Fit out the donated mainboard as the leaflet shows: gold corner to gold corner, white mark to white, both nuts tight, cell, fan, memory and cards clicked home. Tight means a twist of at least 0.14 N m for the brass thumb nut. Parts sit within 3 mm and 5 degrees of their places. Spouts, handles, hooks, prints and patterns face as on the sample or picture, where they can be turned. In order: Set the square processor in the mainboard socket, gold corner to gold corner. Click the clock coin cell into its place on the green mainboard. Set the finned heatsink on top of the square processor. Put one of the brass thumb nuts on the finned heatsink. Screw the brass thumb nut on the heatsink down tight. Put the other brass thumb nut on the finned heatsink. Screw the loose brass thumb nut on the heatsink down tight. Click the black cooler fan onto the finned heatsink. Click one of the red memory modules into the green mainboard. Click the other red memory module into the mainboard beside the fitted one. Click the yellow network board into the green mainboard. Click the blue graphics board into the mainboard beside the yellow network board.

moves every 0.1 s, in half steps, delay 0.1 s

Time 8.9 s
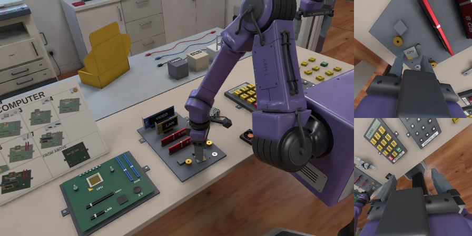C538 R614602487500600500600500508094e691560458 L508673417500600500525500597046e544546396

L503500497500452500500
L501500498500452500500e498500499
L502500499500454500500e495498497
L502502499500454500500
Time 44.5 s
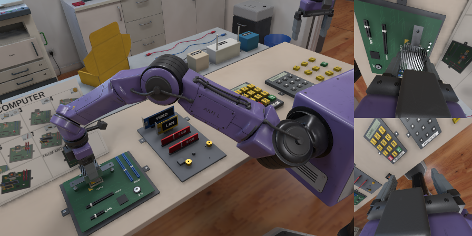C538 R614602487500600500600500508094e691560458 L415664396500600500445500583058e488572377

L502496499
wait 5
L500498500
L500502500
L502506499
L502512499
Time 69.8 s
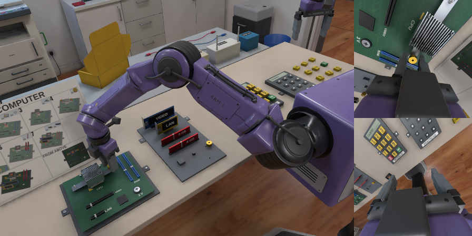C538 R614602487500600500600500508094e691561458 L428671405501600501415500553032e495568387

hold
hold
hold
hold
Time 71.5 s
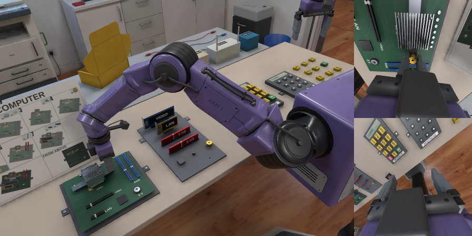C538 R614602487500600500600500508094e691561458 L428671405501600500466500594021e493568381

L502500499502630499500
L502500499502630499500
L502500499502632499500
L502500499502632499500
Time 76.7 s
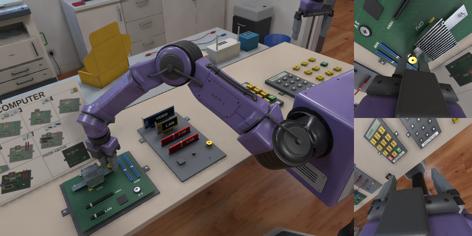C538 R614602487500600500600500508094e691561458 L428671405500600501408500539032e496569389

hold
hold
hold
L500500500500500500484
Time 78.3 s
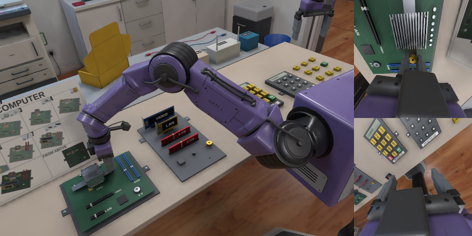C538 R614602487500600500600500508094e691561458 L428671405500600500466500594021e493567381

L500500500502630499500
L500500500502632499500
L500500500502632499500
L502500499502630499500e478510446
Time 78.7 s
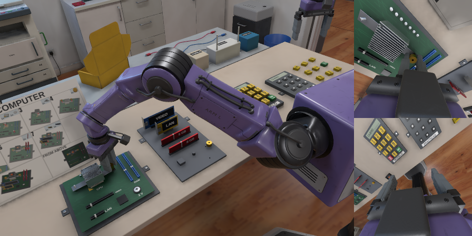C538 R614602487500600500600500508094e691561458 L428671405501600500551500586021e490568374

L502500499502630499500
L502500499502630499500
L499500498502630499500
L499500498502630499500
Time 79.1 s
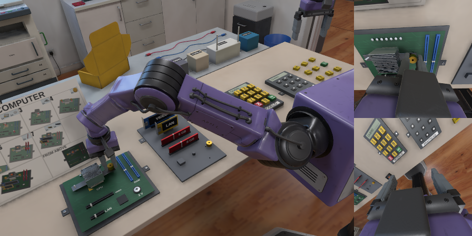C538 R614602487500600500600500508094e691560458 L428671405500600500597500525021e486569365

L499500498502630499500
L499500498502630499500
L499500498502630499500e484532453
L499500498500630500500
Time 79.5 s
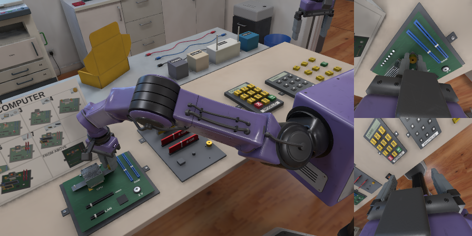C538 R614602487500600500600500508094e691560458 L428671405500600500591500459021e483573358

L500500500500630500500
L499500498500626500500
L499500498500616500500
L499500498500590500500e492528473
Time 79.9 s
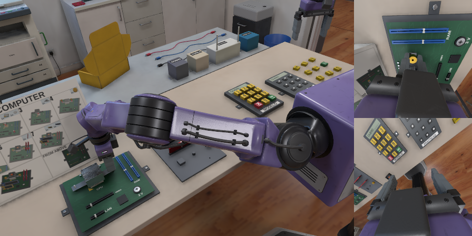C538 R614602487500600500600500508094e691560458 L428671405500600500528500404021e481579351

L499500498500552500500
hold
hold
hold
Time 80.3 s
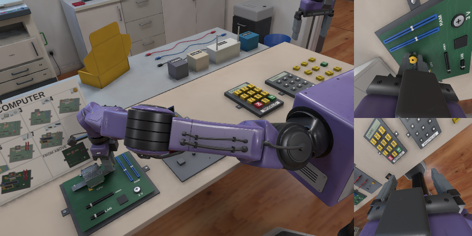C538 R614602487500600500600500508094e691560458 L428671405500600500497500400021e480582348

L499500498502500499511
hold
hold
hold
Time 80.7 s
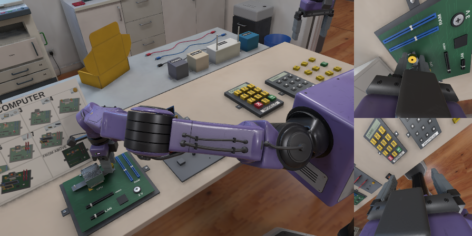C538 R614602487500600500600500508094e691560458 L428671404501600500497500400032e480583347

L502500501500494500500
L501498502498466501500
L501498502498432501500
L500500500498400501500
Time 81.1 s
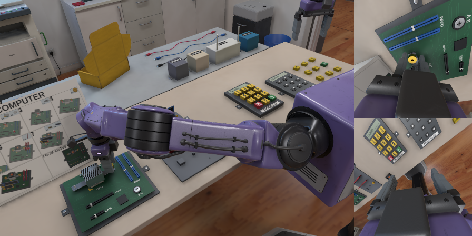C538 R614602487500600500600500508094e691560458 L428671405500600500507500400032e480582348

L502500499500382500500
L502500499500372500500
L500500500500370500500
L500500500499370498500e513474538
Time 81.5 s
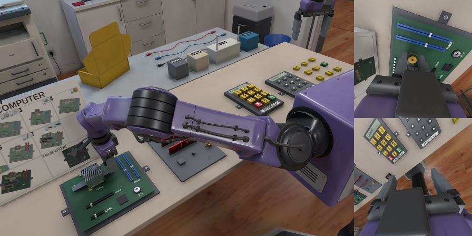C538 R614602487500600500600500508094e691560458 L429671405500600500569500428032e482577353

L500500500499370498500
L500498500500370500500
L500498500498370501500
L500500500498370501500
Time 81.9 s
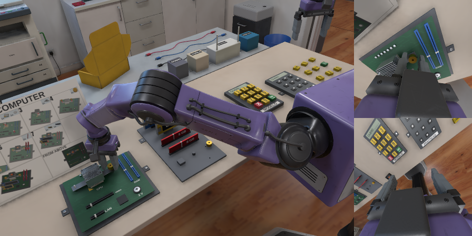C538 R614602487500600500600500508094e691560458 L429671405501600500600499497032e484572360

L500500500499370498500
L500500500500370500500
L500500500500370500500
L500500500500370500500e516492541
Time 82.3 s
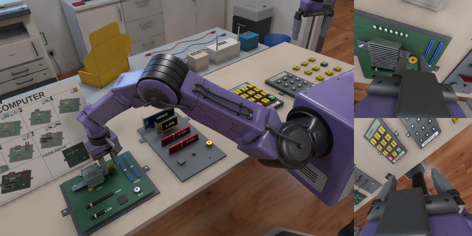C538 R614602487500600500600500508094e691560458 L429671405501600500573499568032e487569369

L500500500499370498500
L500500500499370498500
L499500498500370500500
L500500500498370501500
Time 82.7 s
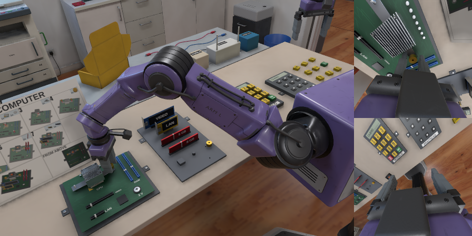C538 R614602487500600500600500508094e691561458 L428671405501600501504499600032e490568376

L500500500498370501500
L500498500500370500500
L500500500500370500500
L500500500500378500500
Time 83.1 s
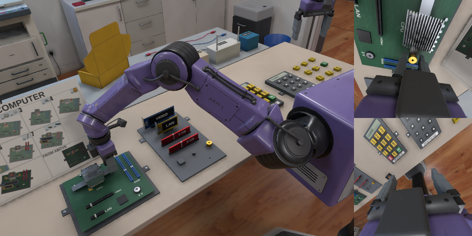C538 R614602487500600500600500508094e691561458 L428671405500600500433500574032e494568384

L500500500500394500500
L500500500500430500500
L500500500500464500500
hold
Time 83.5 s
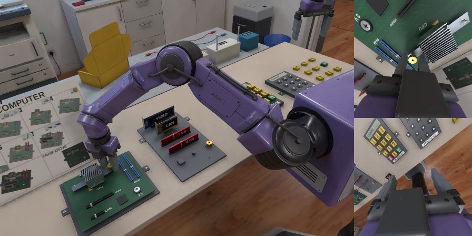C538 R614602487500600500600500508094e691561458 L428671405500600501404500529032e496569389

hold
hold
L502500499500500500484
hold
hold
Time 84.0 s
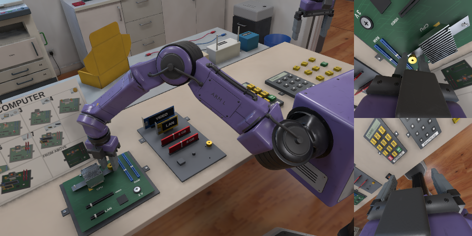C538 R614602487500600500600500508094e691561458 L428671405500600500403500524023e496569390

hold
L500500500500506500500
L500500500500534500494
L500500500500568500500
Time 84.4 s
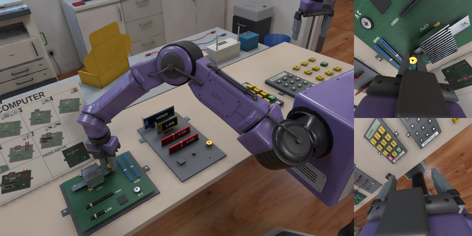C538 R614602487500600500600500508094e691561458 L428671405500600500403500525021e496569390

L500500500500600500500
L500500500500618500500
L500500500502628499500
L500500500502630499500
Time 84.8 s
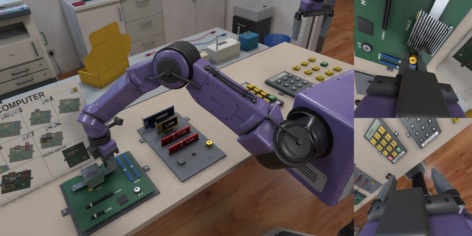C538 R614602487500600500600500508094e691561458 L428671405500600500433500574020e494568386

L502500499502630499500
L502500499502630499500
L502500499502630499500
L502500499502630499500
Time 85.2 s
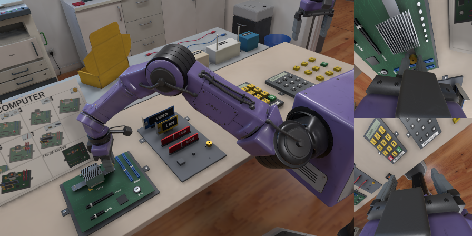C538 R614602487500600500600500508094e691561458 L428671405500600500505500600020e491567379

L502500499502630499500
L502500499502630499500
L502500499502632499500
L501500498502632499500
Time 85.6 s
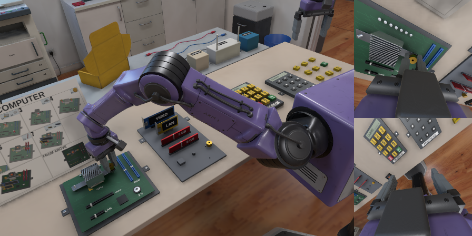C538 R614602487500600500600500508094e691561458 L428671405500600500573500568020e488568371

L501500498502630499500e478520446
L501500498502630499500
L501498498500630500500
L499498498500630500500
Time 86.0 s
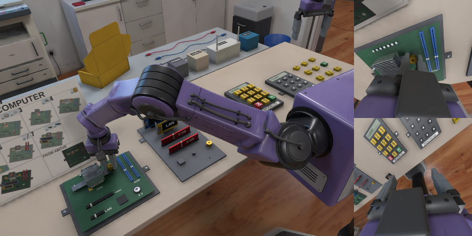C538 R614602487500600500600500508094e691560458 L428671405500600500600500506020e485571362

L499498498500630500500
L499498498500630500500
L499498498500630500500e485536454
L499498498502630499500
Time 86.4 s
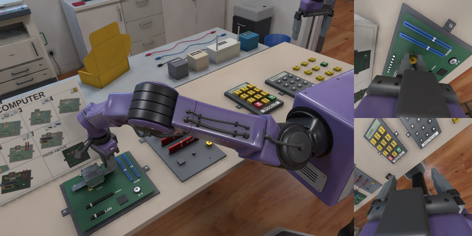C538 R614602487500600500600500508094e691560458 L429671405500600500569500428020e482575355

L499498498502622499500
L499498498502606499500
L499498498500570500500
L499498498500536500500
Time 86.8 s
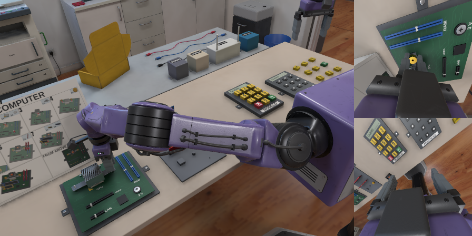C538 R614602487500600500600500508094e691560458 L429671405501600500506500400020e480581349

hold
hold
hold
L499498498500498500512
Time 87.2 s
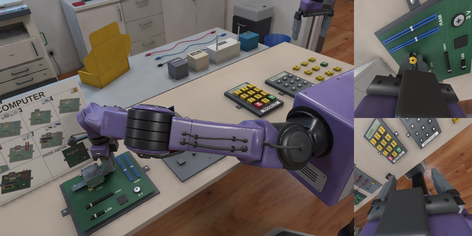C538 R614602487500600500600500508094e691560458 L429671405501600500496500400020e480582348

hold
L500500500500492500500
L501500502500466500500
L501500502500432500500
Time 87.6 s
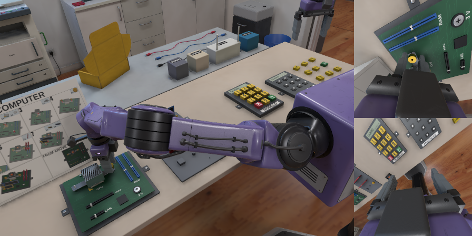C538 R614602487500600500600500508094e691560458 L428671404500600500499500400032e480582348

L502500499500400500500
L502500499500382500500e510472526
L500500500500372500500
L500500500500370500500
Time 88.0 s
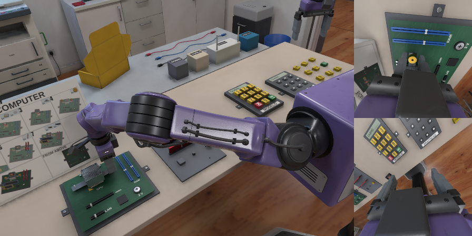C538 R614602487500600500600500508094e691560458 L429671404501600500554500416032e481578351

L500498500499370498500
L500498500498370499500
L500498500498370499500
L500500500498370501500
